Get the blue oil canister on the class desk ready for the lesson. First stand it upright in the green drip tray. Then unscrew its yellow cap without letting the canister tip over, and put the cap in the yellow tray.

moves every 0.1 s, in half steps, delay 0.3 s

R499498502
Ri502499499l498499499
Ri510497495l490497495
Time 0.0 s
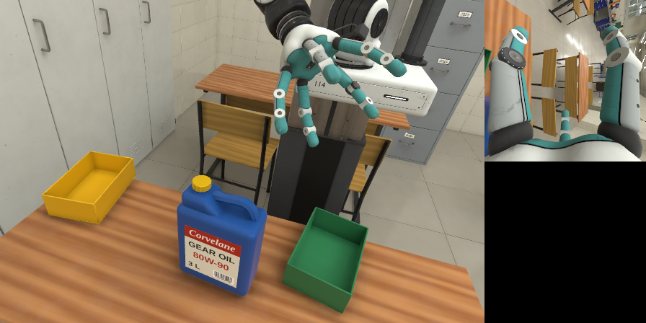C534 R540542356535546418416476451158t500410647i585472647m553573647r447573647l415472647e568437451

R499500502i519494489l481494489
Ri518494489l482494489
Ri516495489l484495489
Ri512496490l488496490
hold
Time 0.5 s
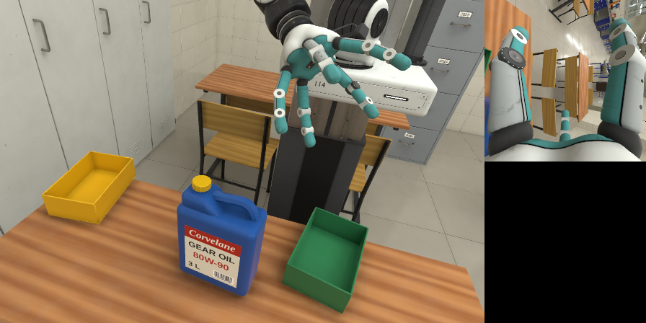C534 R540542356535546418416476451158t500410647i597468641m553573647r447573647l403468641e568437452

hold
hold
R494502503508496502500t500504500m498497500r502497500
R488504505516492504500t500507500m496494500r504494500
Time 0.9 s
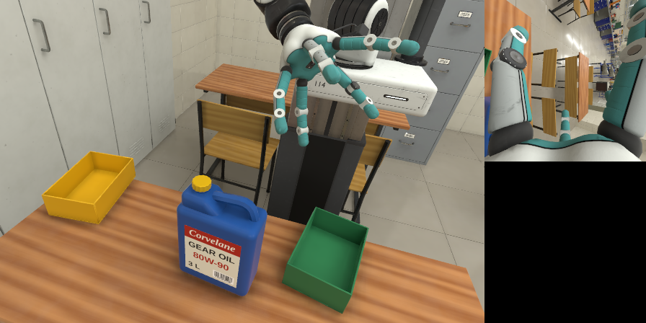C534 R540542356535546418416476451158t500410647i611464630m553573647r447573647l389464630e568437452

R482506504523490507500t500510500m494492500r506492500
R481510506528490510500t500511500m494491500r506491500
R480512508532490512500t500509500m494491500r506491500
R478512509533490515500t500507500m494491500r506491500
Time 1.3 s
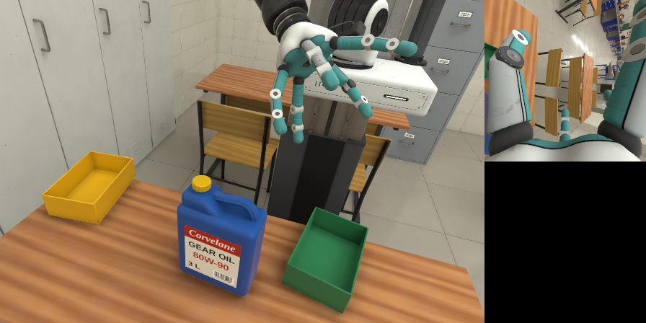C534 R539543357537553423419478446153t500415647i612463629m550568647r450568647l388463629e568437451

R478512507531490518500t500505500m493491500r507491500
R480512508532492521500t500505500m493491500r507491500
R482512509531494523500t500506500m493491500r507491500
R482512509528494524500t500507500m493491500r507491500
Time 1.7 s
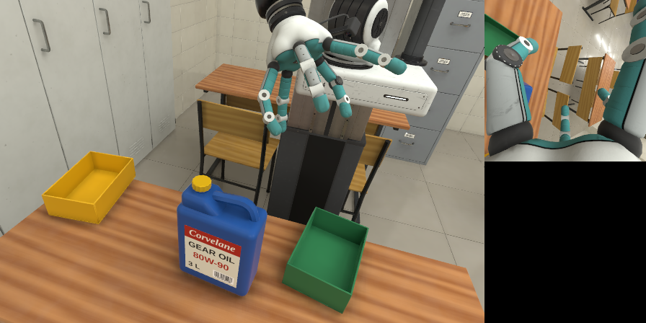C534 R534547358536572440425484436128t500427647i612463629m542558647r458558647l388463629e568437451

R482514509526496527500t500508500m493491500r507491500
R482516509526496529500t500508500m493491500r507491500
R483516507524496528500t500509500m493491500r507491500
R482516509523496530500t500509500m493490500r507490500
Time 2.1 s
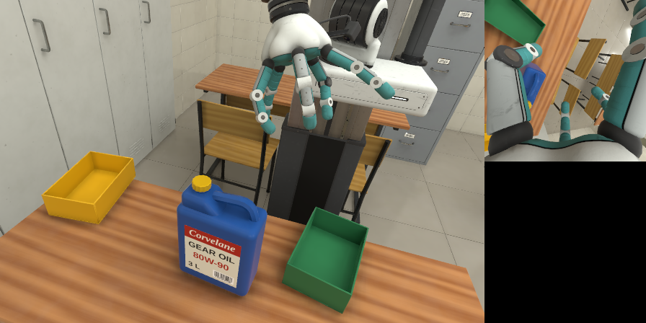C534 R530550360525588460431487429106t500434647i612463629m534547647r466547647l388463629e569437450

R482518509519498532500t500509500m493490500r507490500
R481518510517498533500t500509500m493490500r507490500
R481520510516496535500t500510500m493490500r507490500
R480522512513494536500t500511500m493490500r507490500
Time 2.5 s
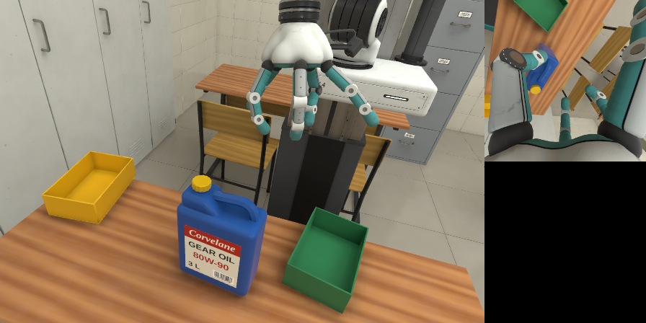C534 R525554362505597476436485425081t500445647i612463629m526537647r474537647l388463629e569437448

R480524512511494535500t500511499m496495499r504495499
R477526513508492536500t500511499m497495499r503495499
R475530514504490536500t500511500
R475532514500490534500t500511500
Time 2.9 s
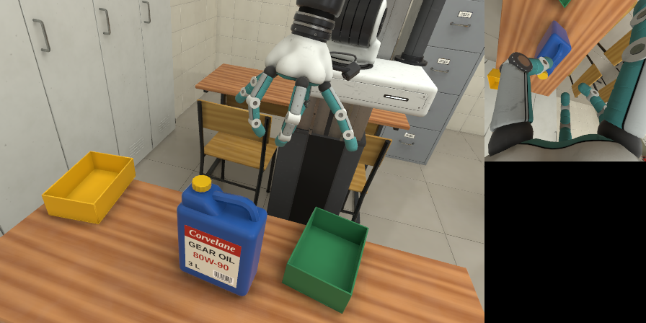C534 R521559364481597486443477421054t500457647i612463629m518525647r482525647l388463629e570438447

R476534512497490528500t500506498i500500501m495494498r505494498l500500501
R476534512493488521500t500501500m499500500r501500500
R475534514491488518500t500502500
R477534513491488513500t500509497i497501503m497495497r503495497l503501503
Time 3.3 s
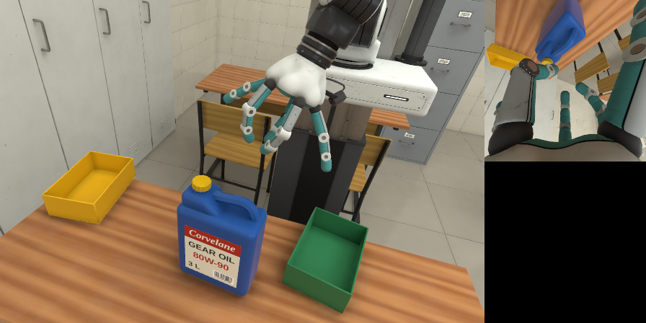C534 R515565367458590486456467417040t500470647i612463629m516522646r484522646l388463629e570438443

R479538510491490504500t500519491i496502504m491487493r509487493l505502504
R478538507491490500500t500499501i500500499m501501501r499501501l500500499
R481538506493492496500t500493504
R487532504497492494500i503499497l496499497
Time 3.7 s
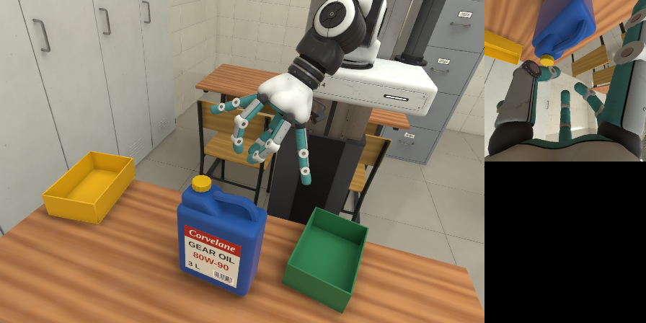C534 R510573368450584477467457416030t500476645i612464630m513519645r487519645l388464630e567439439

R493520501498494495500l498499499
R497508501
R499500502500500500500
Ri503499497
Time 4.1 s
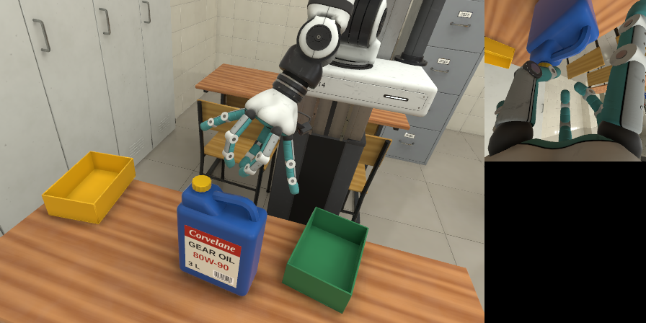C534 R507581369455585471470455415035t500473647i610464632m515520646r485520646l387463629e562441434

hold
hold
hold
hold
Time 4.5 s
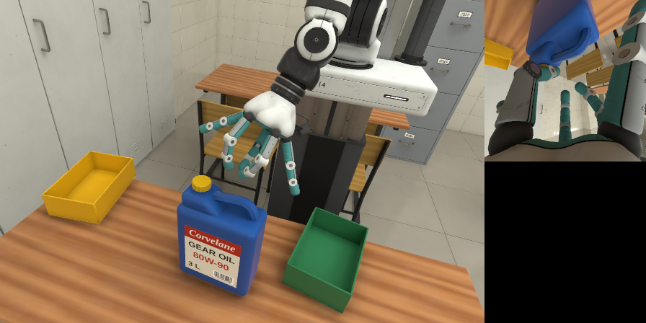C534 R507582369455585471471456415037t500473647i612464630m515521646r485521646l387463629e561442433

R498496504
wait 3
R497522501
R496544500
R492556498
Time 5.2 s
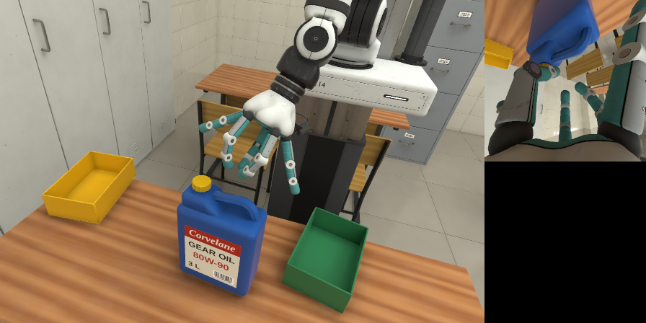C534 R507581369455585471471456415037t500473647i612464630m515521646r485521646l387463629e562441433

R489556494
R487550495
R486538493
R487528495
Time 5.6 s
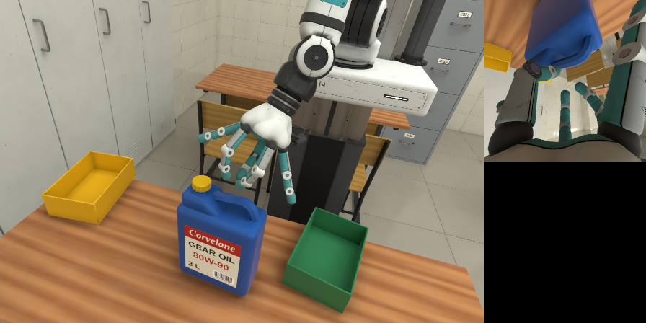C534 R506587369455585471471456415037t500473647i612464630m515521646r485521646l387463629e557445426

R489520494t500502500i501500499m499499500r501499500
R493514496t500506500m497496500r503496500
R494508499
R496504500t500506500m497496500r503496500
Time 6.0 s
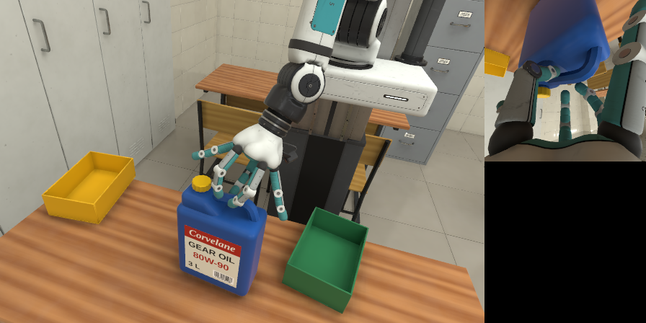C534 R503598367455585471470456415037t500473647i612464630m515521646r485521646l387463629e551451418

R496504500t500500499i502499498m497496500r503496500
R496504500t500500499m497496500r503496500
R497504501m497496500r503496500
R497504501m497496500r503496500
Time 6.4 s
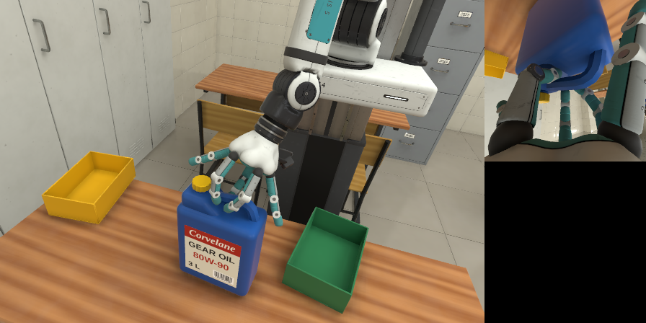C534 R502601366455585471471456415028t500478647i611464631m513518647r487518647l387463629e549453415

R496506500t500499501m497496500r503496500
R495508502m497495500r503495500
R493508501m497495500r503495500
R493508501m497495500r503495500
